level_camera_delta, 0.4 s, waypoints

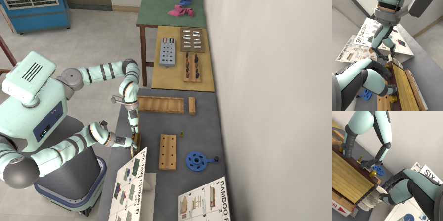R -118 911 495, 25 97 6, 96 -24 -10, 11, tips 13 27 104, 19 50 106, 3 50 105. L -115 891 592, -1 100 6, -31 -6 95, 22, tips 12 -22 105, 18 -57 104, 4 -56 105. Base. Camera 1063, 4 78 62, 100 -5 0

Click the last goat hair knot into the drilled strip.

R501501500500500500512t500495500i499508499m500505500 L501508500502500501508t500500500i501485503 B500500500
